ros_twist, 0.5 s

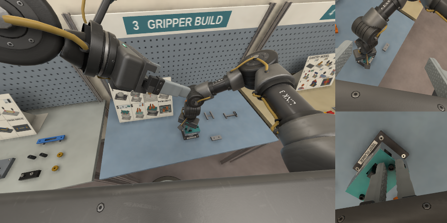R 458 -146 961, 0 0 -100, 49 87 0, 14. L 335 -17 1449, 32 -74 -59, -88 -47 12, 110. Base. Camera 124 -4 1609, 59 -4 -80, -6 -100 0

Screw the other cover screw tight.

right_twist: {linear: {x: 0.000, y: 0.000, z: 0.000}, angular: {x: 0.00, y: 0.00, z: 0.00}}
right_gripper: {position: 0.000}
left_twist: {linear: {x: 0.000, y: 0.000, z: 0.000}, angular: {x: 0.00, y: 0.00, z: 0.00}}
left_gripper: {position: 0.110}
cmd_vel: {linear: {x: 0.000, y: 0.000}, angular: {z: 0.000}}
